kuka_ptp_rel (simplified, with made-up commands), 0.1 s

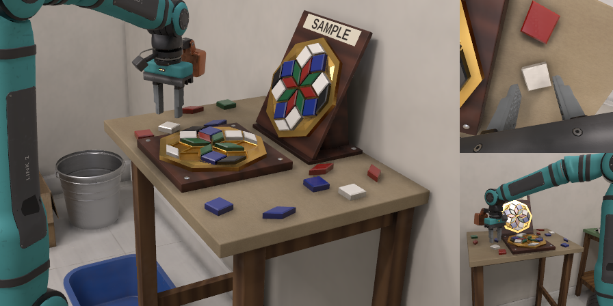R joints -39 0 111 0 69 7, 511 363 51, 0 0 -100, -53 85 0, 44. Camera -67 -995 579, 44 80 -40, 88 -48 1

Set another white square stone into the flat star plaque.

PTP_REL {A1 0.00, A2 0.16, A3 0.40, A4 0.00, A5 -0.56, A6 0.00}
